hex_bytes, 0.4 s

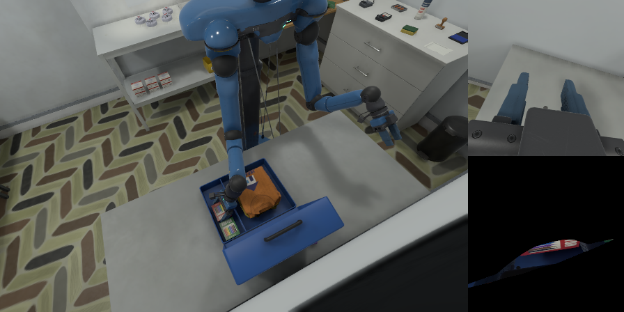R -149 1016 355, -46 86 -22, 43 0 -90, 87. L 640 794 575, 45 57 -69, -84 0 -55, 46. Base. Camera 1823, -6 83 55, 100 8 0

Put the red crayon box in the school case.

80D81B8018008008001A3800800800800800800830800800800
